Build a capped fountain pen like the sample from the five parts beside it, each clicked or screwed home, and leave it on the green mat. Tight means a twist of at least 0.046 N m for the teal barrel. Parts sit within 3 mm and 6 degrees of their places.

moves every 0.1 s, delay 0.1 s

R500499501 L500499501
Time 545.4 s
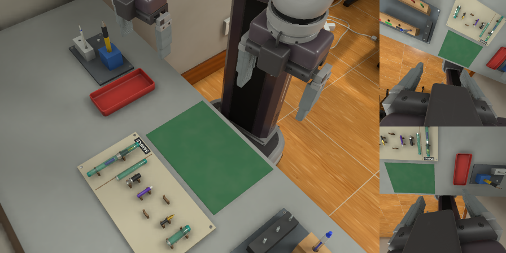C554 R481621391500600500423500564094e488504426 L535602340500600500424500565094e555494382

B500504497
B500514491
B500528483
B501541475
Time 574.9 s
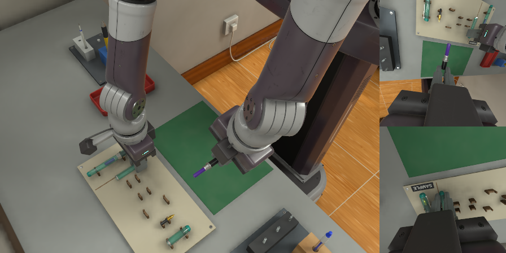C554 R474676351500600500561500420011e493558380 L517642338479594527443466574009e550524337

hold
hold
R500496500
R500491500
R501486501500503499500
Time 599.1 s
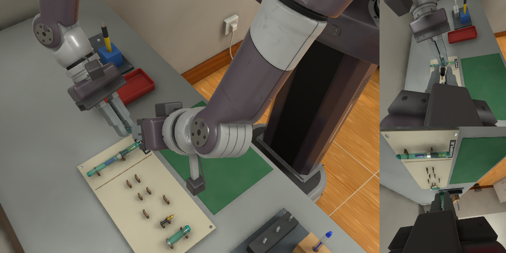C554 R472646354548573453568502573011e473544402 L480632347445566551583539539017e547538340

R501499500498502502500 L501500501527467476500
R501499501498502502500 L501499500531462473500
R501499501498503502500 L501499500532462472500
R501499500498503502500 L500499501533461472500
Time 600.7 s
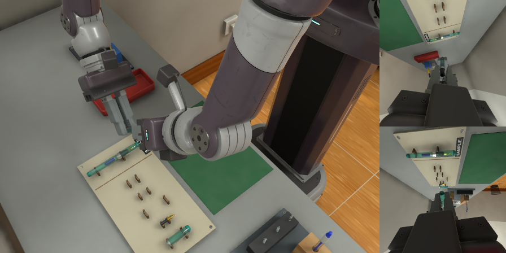C554 R472646353531571437577520560011e474539404 L480632347445567551418469452017e538532334

R500499501498503502500 L501499500532461473500
R500499500497503502500 L501500501532462472500
R501499500497503502500 L500499501532462472500
R501499500498503502500 L501499501532461472500
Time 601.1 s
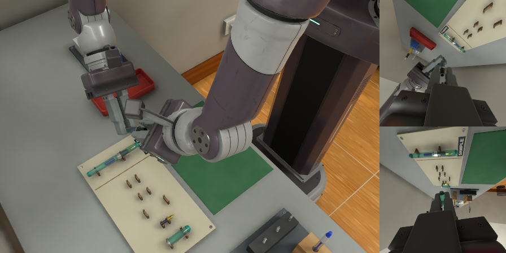C554 R472646353526570433579524556011e474539404 L480632347445567551461533414017e537531333

R501499500498503502500 L501499500531461472500
R501499501497502502500 L501499500532461472500
R501499501497502502500 L501499501532461473500
R501499501498503502500 L501500501531461473500
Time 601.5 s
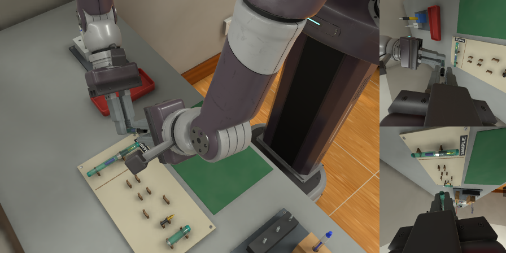C554 R472646353521568430581529552011e474539404 L480632347445567551533573440017e536531332

R501499500498503502500 L501499501532462472500
R501499500498503502500 L501499500532462472500
R500499500498503502500 L501499500529464474494
L501499501518477484500
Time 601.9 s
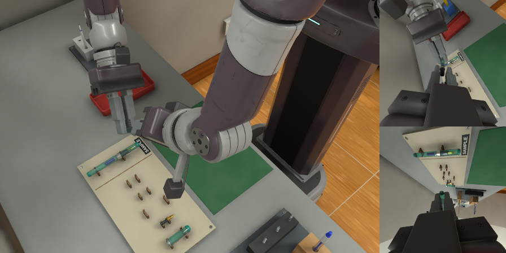C554 R472646353516566427582533547011e474540404 L480632347445566551580559509017e535531332

R501499501 L501500501506493495497
hold
R501499500499500500500 L501499500500500500500
hold
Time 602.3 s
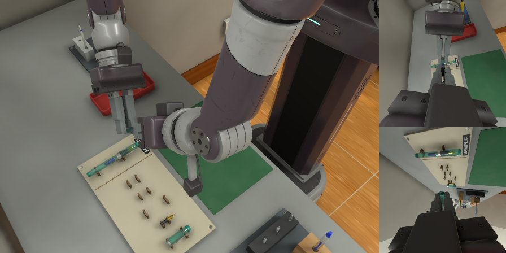C554 R472646353514566426582534545011e474540404 L480632347445566551583543534010e535530332

L501499501500500500497
hold
hold
R501498501501499499500 L501500501486517512500
R501499501502498498500 L501500501472534524500
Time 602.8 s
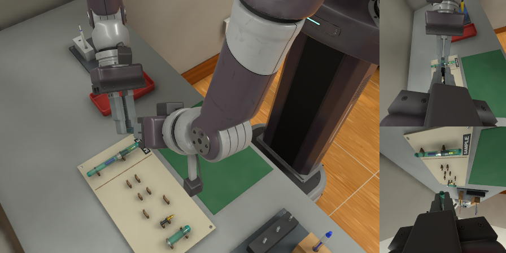C554 R472646353514565426582534546011e474540404 L480632347445567550583547530010e535530332

R501498500502497498500 L501499500468538528500
R501498501502497498500 L500499500468539528500
R501499501502497498500 L501500500468539528500
R501499501502497498500 L501500501468538528500
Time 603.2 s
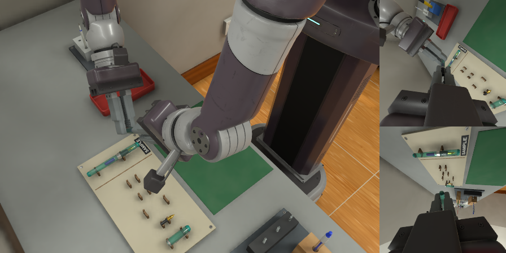C554 R472646353519568429581530550011e474539404 L480632347445567551550575457010e536531332

R502499501502497498500 L501499501468538528500
R502498501501498497500 L500499500468539528500
R501499501502497497500 L500500500468539528500
R501499500502497498500 L501500500468538528500
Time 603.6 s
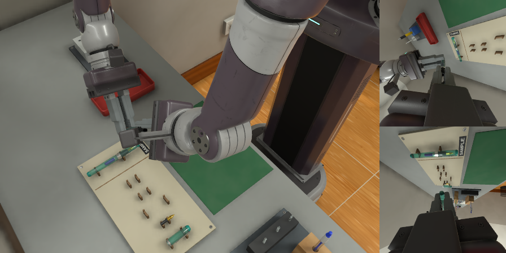C554 R472646353524569432580525554011e474539404 L480632347445566551480549415010e537531333

R502498501501497498500 L501499501468538528500
R502498501502497498500 L501499501468539528500
R501499501502497498500 L500500501468539528500
R501499500502497498500 L500500500468538528500
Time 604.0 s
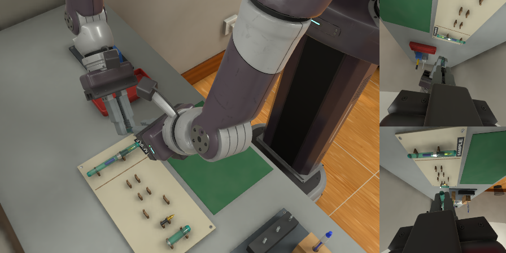C554 R472646353530571436578521559011e474539404 L480632347445566551425487436010e538532334

R502499500502497498500 L501499500468538528500
R502498501502497498500 L501499501468539528500
R501498501502498498500 L500499501468539528500
R501499501502497497500 L500499501468538528500
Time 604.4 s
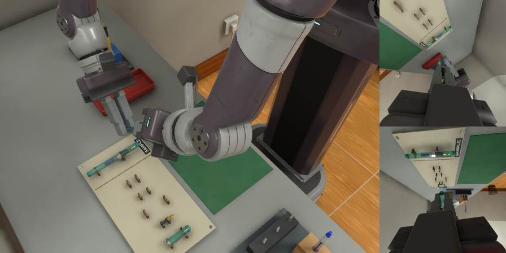C554 R472646353534572440576516563011e474540404 L480632347445566551424435504010e540533335

R502499500502497497500 L500500501468538528500
R502499501502497498500 L501500500468538528500e503503502
R502498500501497498500 L501499501468539528500
R501498500501497498500 L500499501467539528500
